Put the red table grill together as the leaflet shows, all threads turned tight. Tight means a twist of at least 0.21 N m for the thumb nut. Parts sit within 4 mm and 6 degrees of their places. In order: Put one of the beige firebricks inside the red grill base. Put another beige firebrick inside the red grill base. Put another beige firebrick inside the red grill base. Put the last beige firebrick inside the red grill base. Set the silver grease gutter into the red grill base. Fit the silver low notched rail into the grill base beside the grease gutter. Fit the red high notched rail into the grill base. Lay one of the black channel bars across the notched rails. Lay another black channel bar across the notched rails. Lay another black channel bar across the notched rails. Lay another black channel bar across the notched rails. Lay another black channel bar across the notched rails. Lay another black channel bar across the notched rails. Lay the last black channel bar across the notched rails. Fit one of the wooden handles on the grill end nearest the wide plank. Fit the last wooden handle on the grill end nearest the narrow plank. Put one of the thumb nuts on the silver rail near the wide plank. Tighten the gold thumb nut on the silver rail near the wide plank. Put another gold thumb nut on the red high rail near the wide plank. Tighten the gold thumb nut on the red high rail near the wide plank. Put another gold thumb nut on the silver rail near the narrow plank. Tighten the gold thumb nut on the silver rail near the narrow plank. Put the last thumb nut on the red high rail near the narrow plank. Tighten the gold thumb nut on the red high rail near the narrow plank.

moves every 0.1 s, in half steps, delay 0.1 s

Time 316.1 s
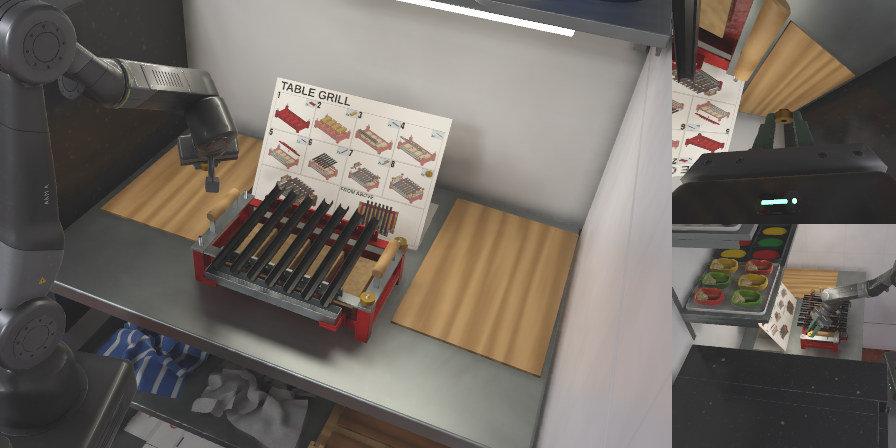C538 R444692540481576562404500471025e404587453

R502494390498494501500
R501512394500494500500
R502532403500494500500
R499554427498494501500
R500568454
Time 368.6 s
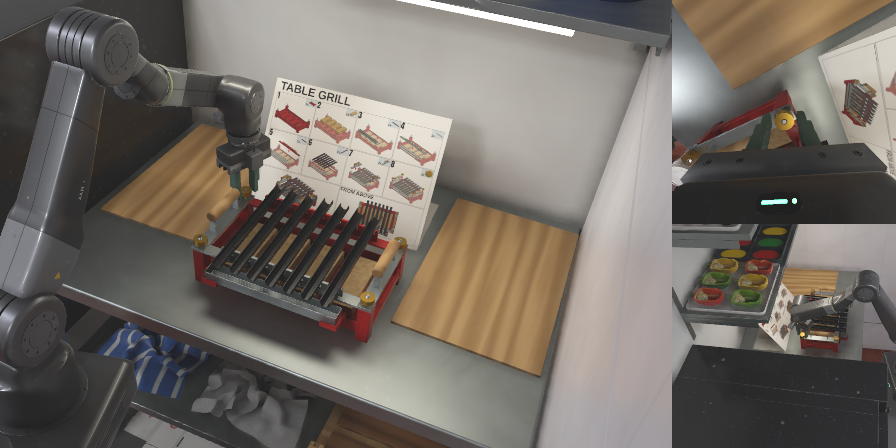C538 R464715551500600500556500583036e416605490

R497498499500394500500
R497498499500394500500
R499498498500396500500
R499498498500402500464
R499498498500436500500
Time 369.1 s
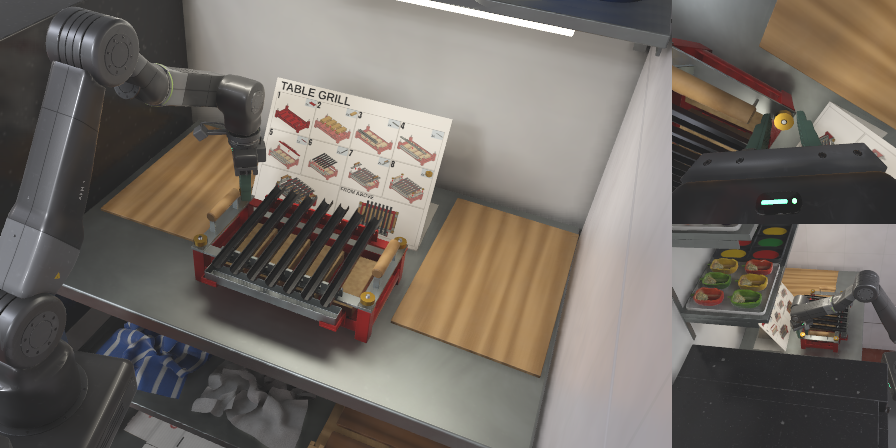C538 R464715551500600500464500593036e416606490

R497498499500472500500
hold
R497498499502498499500
hold
hold
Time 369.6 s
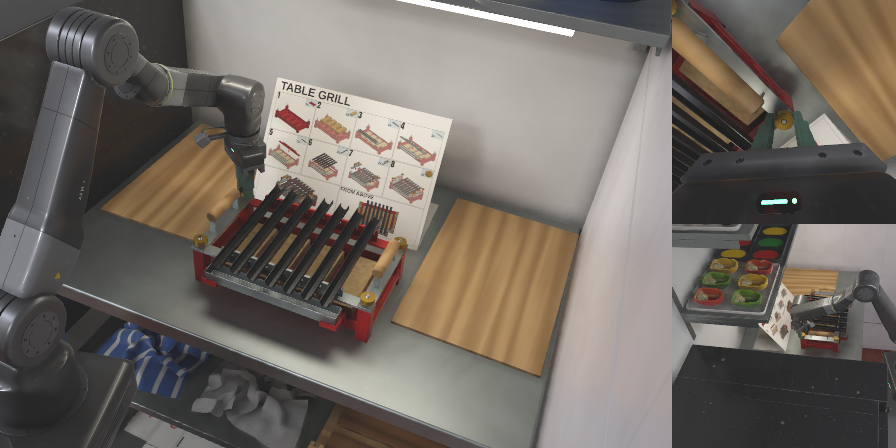C538 R464715551500600500453500588027e416605490

R499498498500500500500
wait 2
R497498499500546500500
R497498499500592500500
R497498499500610500500
R499498498500612500500
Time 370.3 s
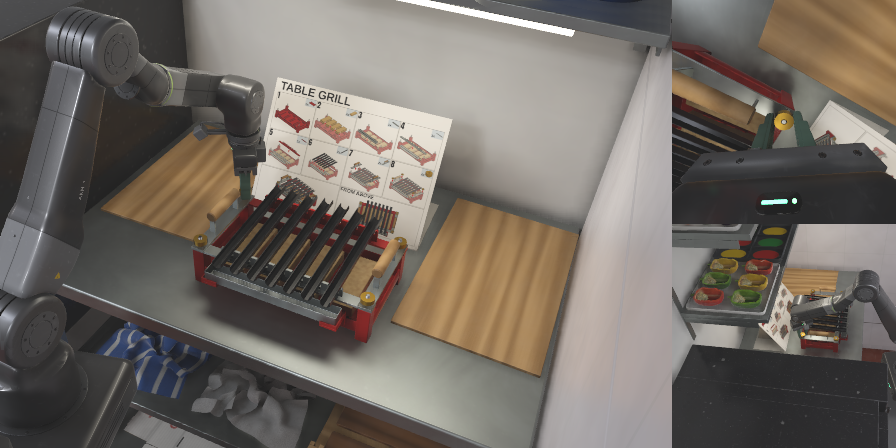C538 R464715551500600500515500599027e416605490

R499498496500612500500
R499498496500612500500
R499498496500614500500
R499498496500614500500
R497498497500612500500
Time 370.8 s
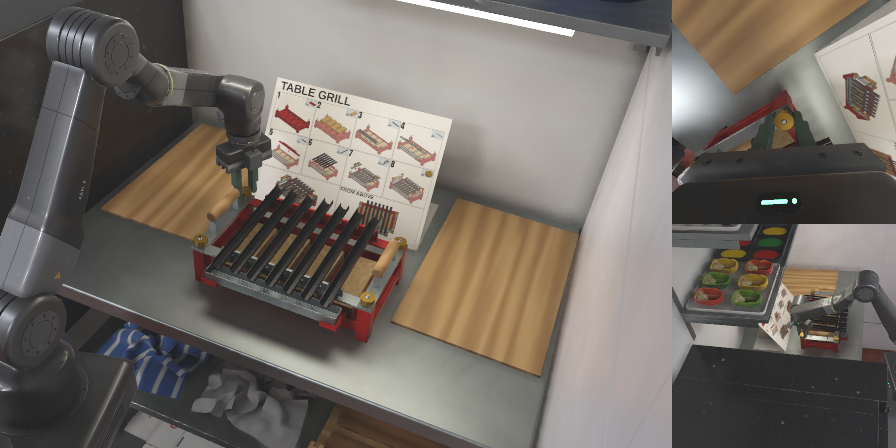C538 R464715551500600500589500546027e416606490

R497498497500612500500
R497498497500612500500
R497498497500612500500
R497498497500612500500
R497498497500612500500
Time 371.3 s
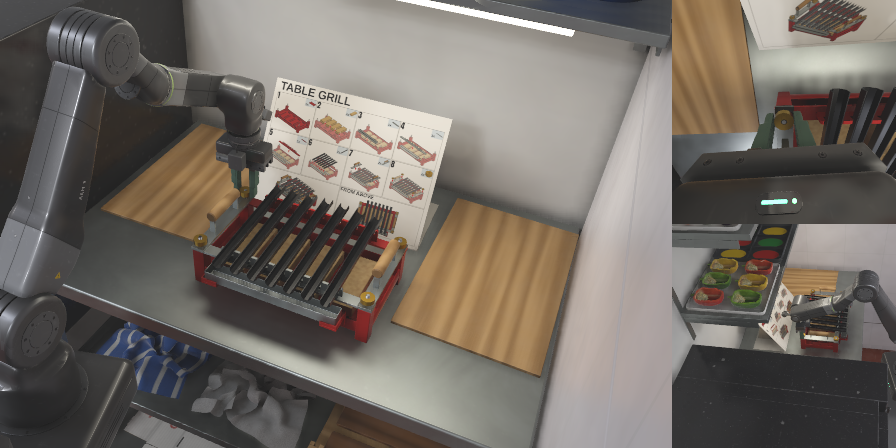C538 R464715551500600500584500446027e416606490

R497498497500612500500
R497498497500612500500
R497498497500612500500
R497498497500614500500
R497498497500614500500
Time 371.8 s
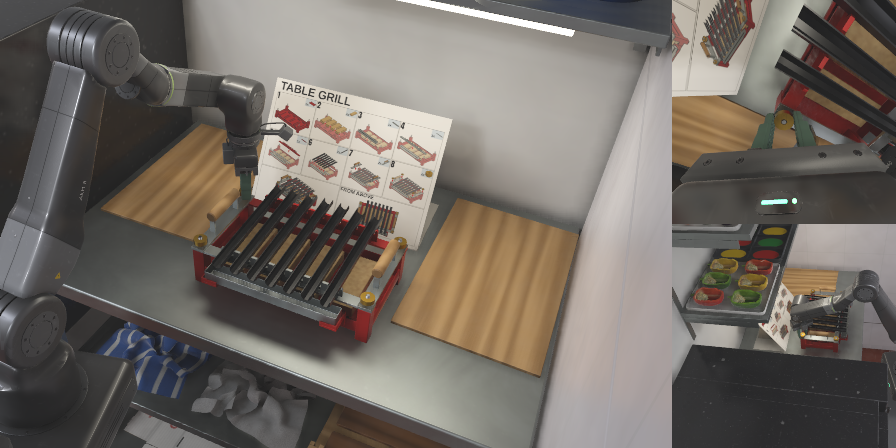C538 R464715551500600500485500401027e416606490

R497498497500612500500
R497498497500612500500
R497498497500612500500
R497496499500612500500
R497496499500612500500
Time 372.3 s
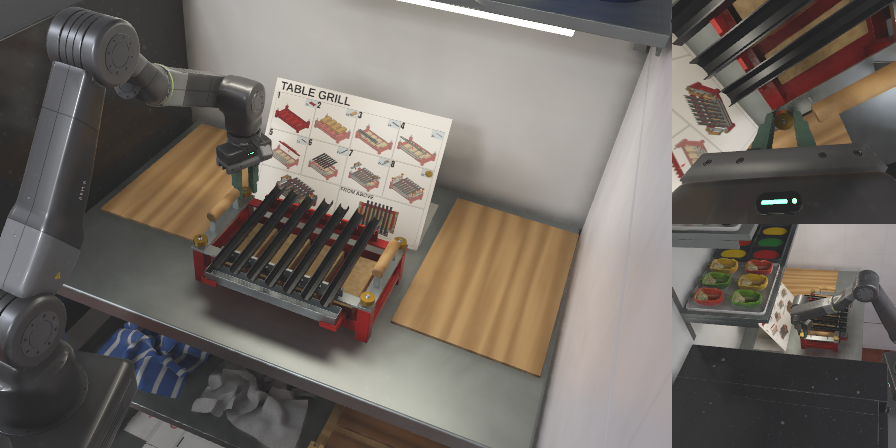C538 R464715551500600500412500453027e416606490

R497496499500612500500
R497496499500606500510
R497496499500570500509
R497496499500530500500
R497496499500508500500
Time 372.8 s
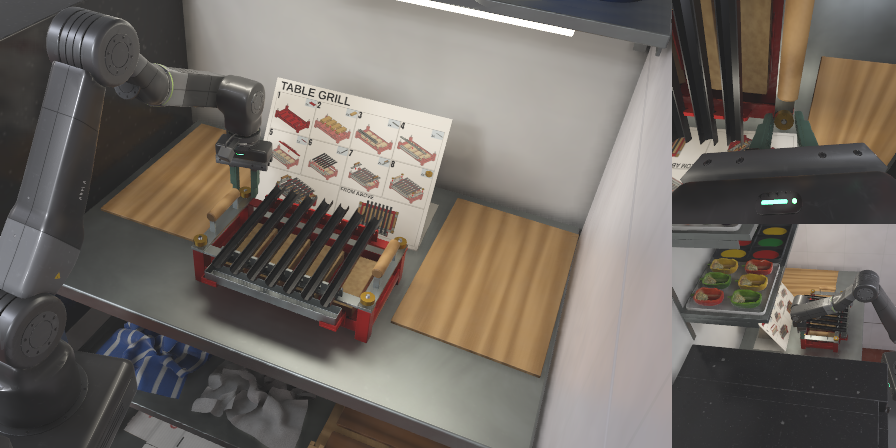C538 R464715551500600500403500525036e416605490

R497500499500502500500
hold
hold
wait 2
R499498498500454500500
R499498498500408500500
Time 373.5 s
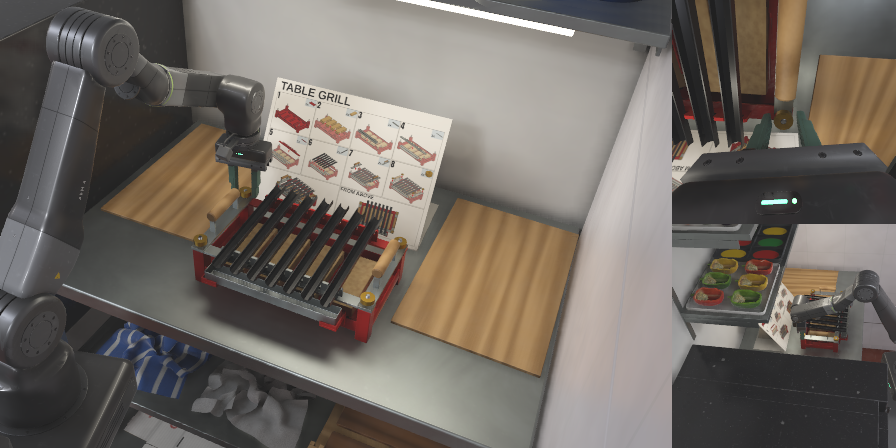C538 R464715551500600500402500522036e416606490

R499498498500390500500
R497498499500388500500
R497498499500386500500
R497498497500388500500
R499498496500388500500
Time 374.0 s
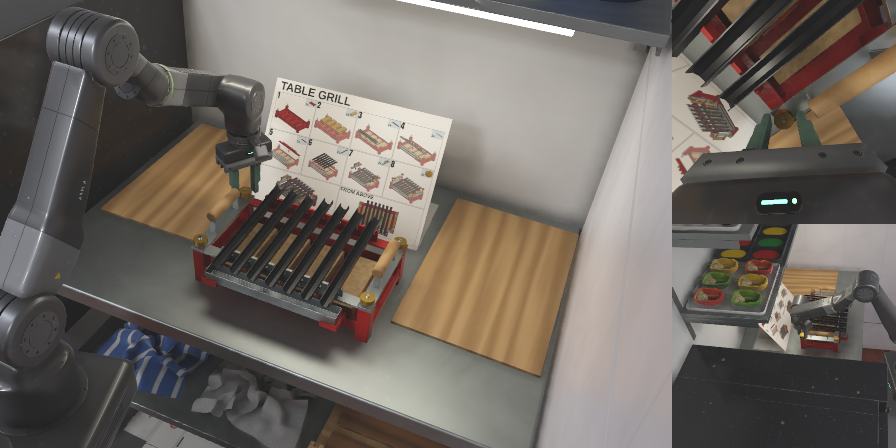C538 R464715551500600500431500428036e416606490

R499498498502388499500
R499498498500388500500
R497498499500388500500
R497500499500388500500
R497500499500388500500
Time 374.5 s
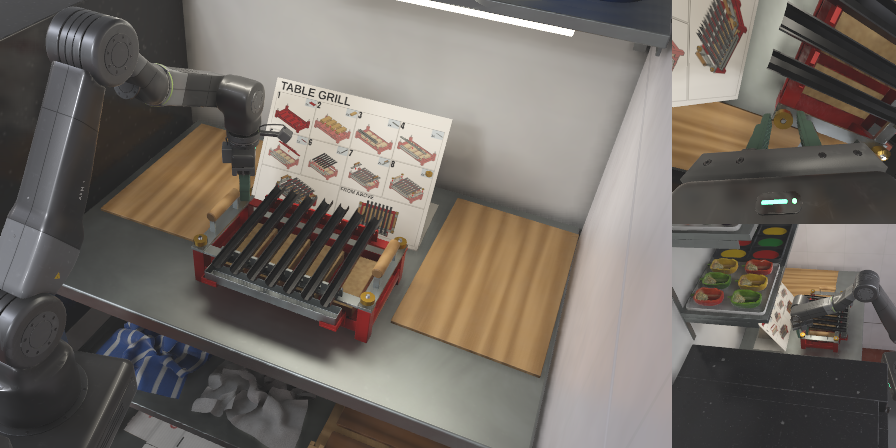C538 R464715551500600500527500404036e416605490

R499498498500388500500
R499498498500388500500
R499498498500388500500
R497498499499388498500
R497498499499388498500
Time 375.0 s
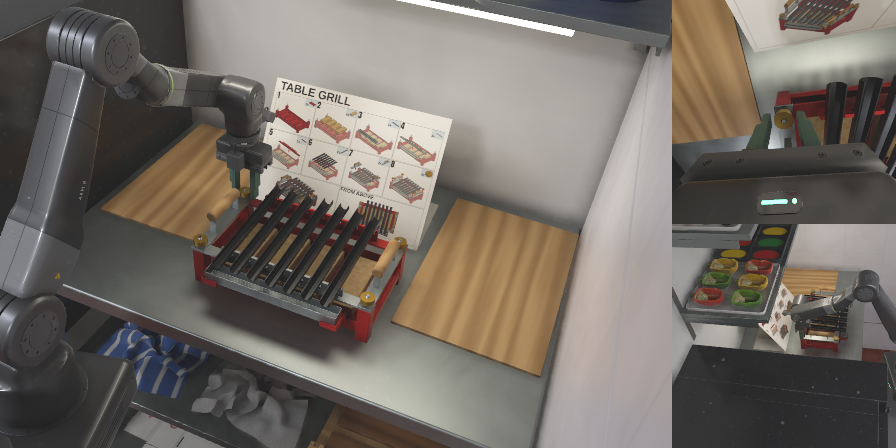C538 R464715551500600500597500475036e416606490

R497498499500388500500
R499500498500388500500
R499500498500388500500
R497498499500388500500
R497498499500388500500
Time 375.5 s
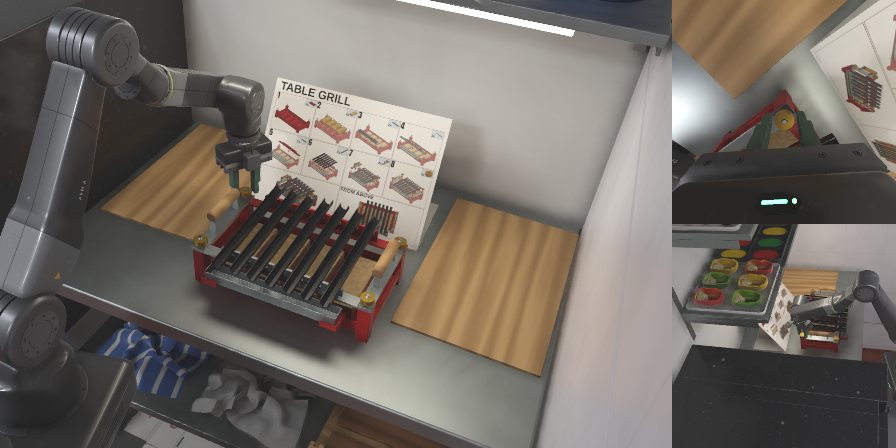C538 R464715551500600500570500571036e416606490

R499498498500388500500
R499498498500388500500
R499498498500388500500
R497498499500394500464
R497498499502430499500
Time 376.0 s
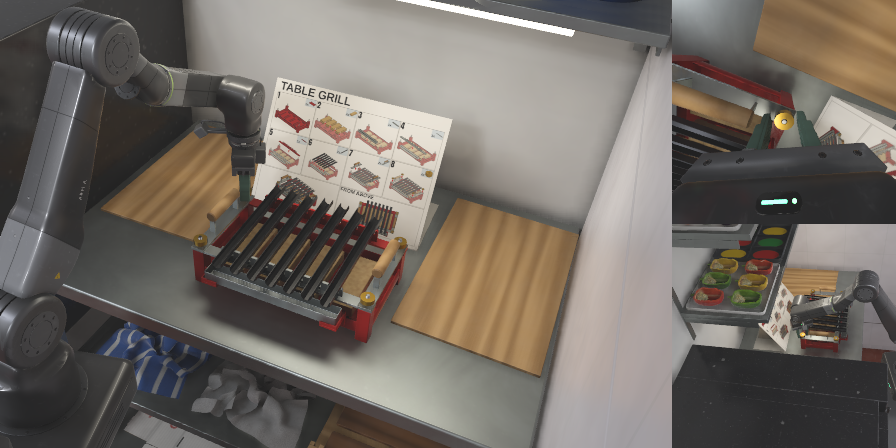C538 R464715551500600500474500597036e416606490

R497498499502470499500
R499498498500492500500
R499498498500498500500
hold
hold
